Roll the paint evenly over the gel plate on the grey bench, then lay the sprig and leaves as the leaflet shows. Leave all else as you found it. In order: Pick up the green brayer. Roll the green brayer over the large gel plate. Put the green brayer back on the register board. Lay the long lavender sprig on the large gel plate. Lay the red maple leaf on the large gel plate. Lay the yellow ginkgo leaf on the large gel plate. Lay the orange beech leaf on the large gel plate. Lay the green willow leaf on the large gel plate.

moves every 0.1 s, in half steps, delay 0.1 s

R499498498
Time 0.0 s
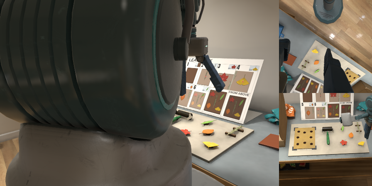C514 R531537394500600499416500554090e507406330

E505509
E516532
E532565
E549598
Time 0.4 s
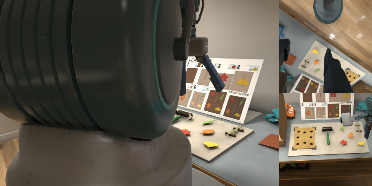C514 R530537394500600499416500554090e507406330

E562623
E568636
E567634
E559619
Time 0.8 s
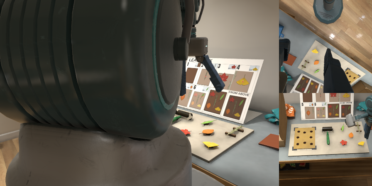C514 R530537394500600499416500554090e507406330

E545591
E528555
hold
hold
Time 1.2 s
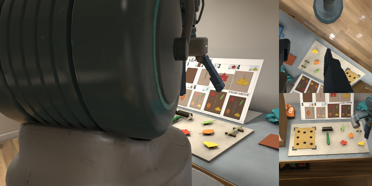C514 R530537394500600499416500554090e507406330

hold
hold
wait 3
B502505500
B505514500
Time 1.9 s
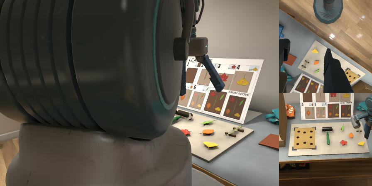C514 R530537394500600499416500554090e506406331

B508525500
B512535500
R496498500 B515543500
B517550501
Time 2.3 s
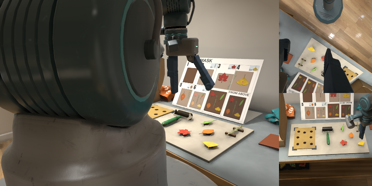C514 R523537404500600500416500554090e497406343

B519556501
B521560500
B521562500
B521563501
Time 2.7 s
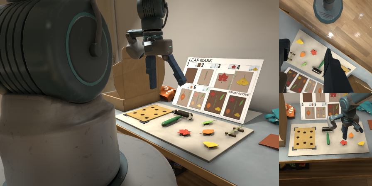C514 R506537425500600499416500554090e480406364

B521562501
B521559500
B519554500
B516548500
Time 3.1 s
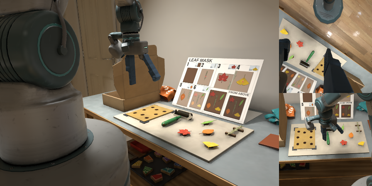C514 R488537447500600499415500553090e463406385

B514541500
B511532500
B508522500
B504512500
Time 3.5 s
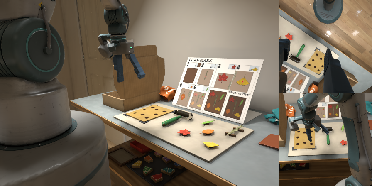C514 R477537460500600499415501553090e453406397

hold
hold
hold
hold
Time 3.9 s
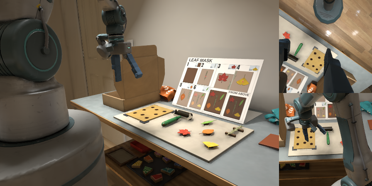C514 R476537461500600499415500553090e452406398

R518510503508504497460
R541522505516508492460
R560532509522512490460
R569536513528516488460
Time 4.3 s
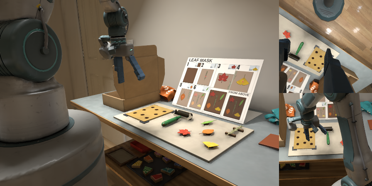C514 R482541462503600507418499557076e456407398

R577540514531518488464
R576540511530518486500
R577540512528518483500
R576540512527516482500
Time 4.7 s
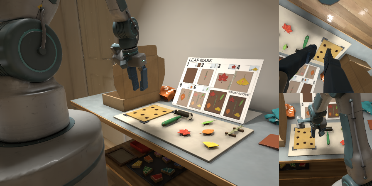C514 R498550466514595526425493566028e464411402

R577540512528516482500
R579538510527514481500
R582538508526514480500
R579538509525514478500
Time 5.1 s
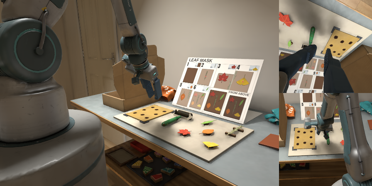C514 R515559469529586542432488572028e474419410

R578538511525514475500
R574536511524514477500
R563530507521512479500
R545522505517508483500
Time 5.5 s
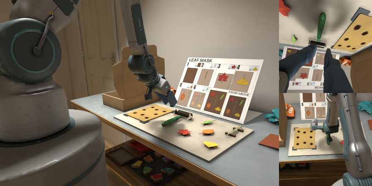C514 R531568471546572552437485576028e486431418

R524510503
hold
hold
hold
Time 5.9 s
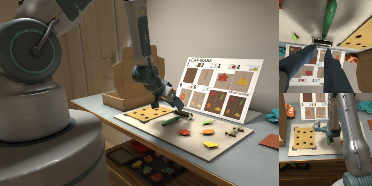C514 R536570472551566555438484577028e488435419

hold
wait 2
R496496499
hold
hold
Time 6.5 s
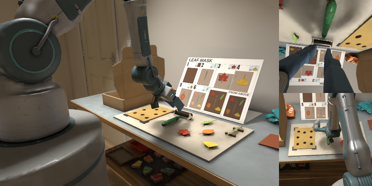C514 R536570472551566554438484577028e488435419

hold
R502514500
R504532503
R503548505
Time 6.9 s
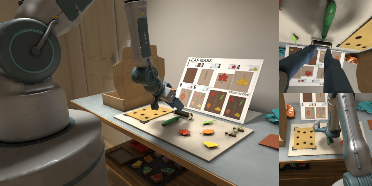C514 R536574472551567554438484577028e490438421

R503550505
R502542502
R500530500
R504518499
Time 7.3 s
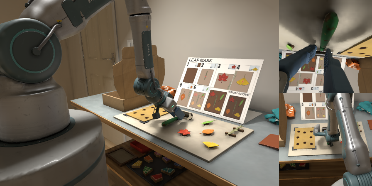C514 R537584473551566554438484577028e494447426

R510510500
R510506502
R506506501
R502504498
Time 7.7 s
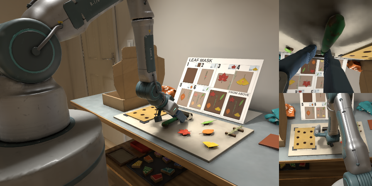C514 R539586474551566555438484577027e495449426

hold
hold
R500500500500500500484
R500496500
hold
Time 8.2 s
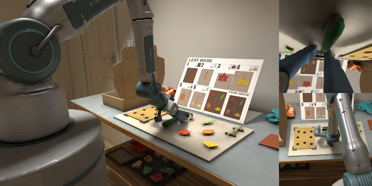C514 R539586474552567554438485577024e495449426

hold
R498496498
hold
R498496498500500500496
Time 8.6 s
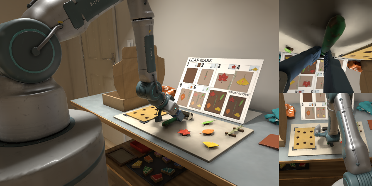C514 R539586474551566554438485577014e495449426

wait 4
R498496498
hold
hold
hold
R496476499498498498500
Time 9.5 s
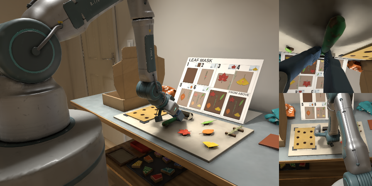C514 R539586474551567554438485577014e495449426

R494456499495496497500
R488452497478488499500
R484462497462480503500
R480470499457476510500
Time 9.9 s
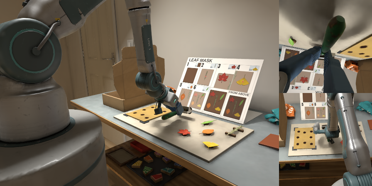C514 R537577473547574548432497573014e490438421

R478476498459472513500
R479480498464470517500
R480482497468470521500
R482484497472470523500
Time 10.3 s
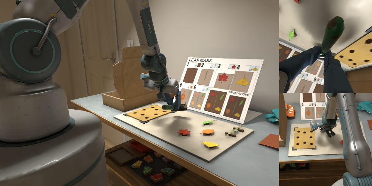C514 R533574473528590533417506556014e486431417

R482486501480470525500
R482488505486468530500
R484490508490466534500
R486492508488462527500
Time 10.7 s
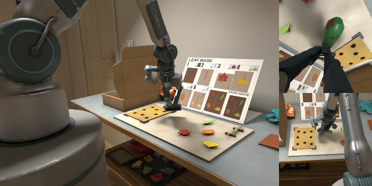C514 R529571474501597525406493534014e490432415

R491496508488458514500
R495498508489456504500
R495500512492454500500
R496500513494454499500
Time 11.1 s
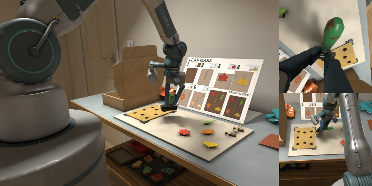C514 R528571477488598515401488502014e492437419

R497502514496456498500
R498502514498456498500
R499504514498456498500
R500508512496458497500
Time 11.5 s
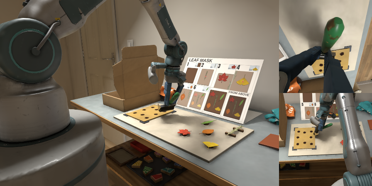C514 R528572480485599508406488469014e493442422

R499516512497460497500
R499522510498470499500
R498522506500486500500
R498516499501496498500
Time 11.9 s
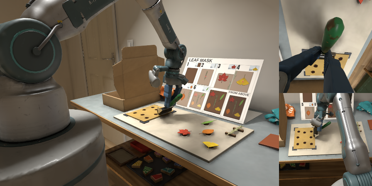C514 R528577482484599502415488449014e494448426

hold
hold
hold
R477500527500500500490
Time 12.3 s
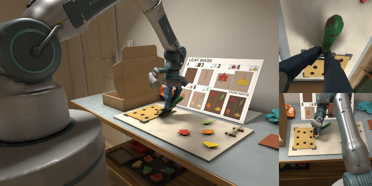C514 R528578482485599503415489449014e494448426

R459500553500502500500
R453500561
R456500556
R457500554
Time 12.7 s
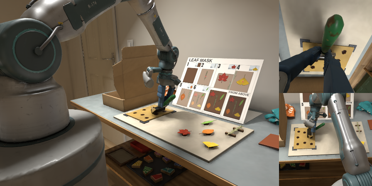C514 R519578494485599502415488449013e489451433

R458500553
R458498553
R457498554
R457500554
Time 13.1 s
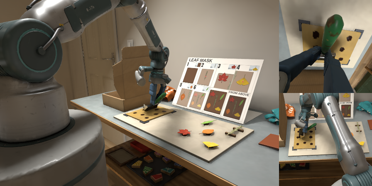C514 R510578506485599502415488449013e483455438

R463498546
R486488520
R511480492
R523490476
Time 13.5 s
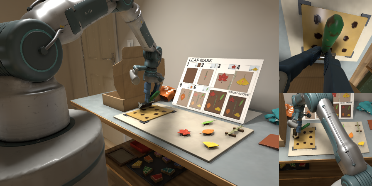C514 R506576511485599503414489450013e480456440

R525508472
R531512462
R539502450
R543498441
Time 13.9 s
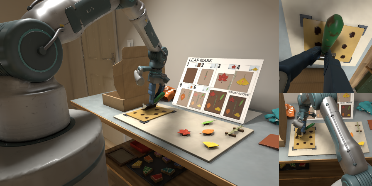C514 R513578503485599503414489450013e485454436

R543500441
R542500443
R542498443
R542498443
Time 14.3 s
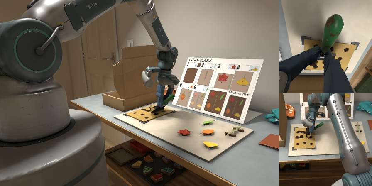C514 R523578491485599503414489450013e491450430

R539498448
R522488473
R504480502
R492492516
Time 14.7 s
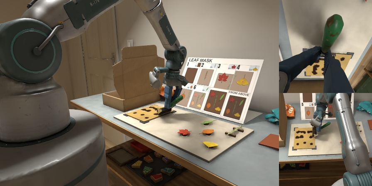C514 R529576485485599503414488450013e493449427

R488510519
R475512532
R459502551
R450500560
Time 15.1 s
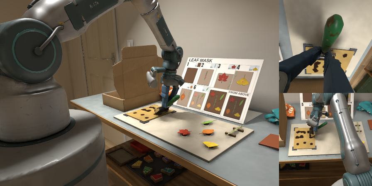C514 R523578492485599503414488450013e491452431

R450498560
R451498558
R451500558
R451498558
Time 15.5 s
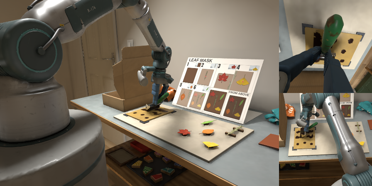C514 R513578505485599503414488450013e484456438

R455498554
R470488528
R486480497
R489482477
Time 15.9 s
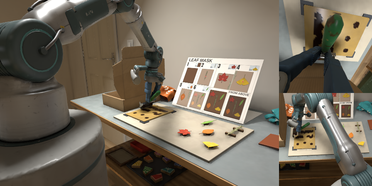C514 R506576512486599503414489450013e480457441

R485494468
R489506472
R498514477
R520510465
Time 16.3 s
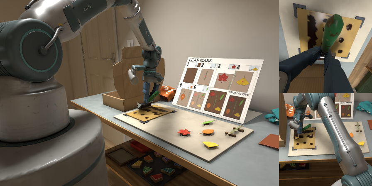C514 R504578507485599503414489450013e480453439

R539500450
R549500439
R549500438
R548498437498500499500
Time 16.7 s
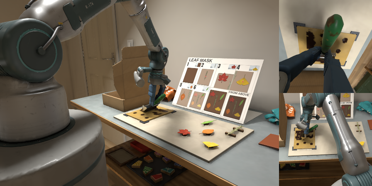C514 R514578495485599503415489449013e486449433

R547498439
R547500439
R542500443
R525500463
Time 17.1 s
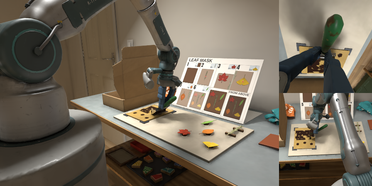C514 R524578482485599503415488449013e492446427

R507500486
hold
hold
R488490494
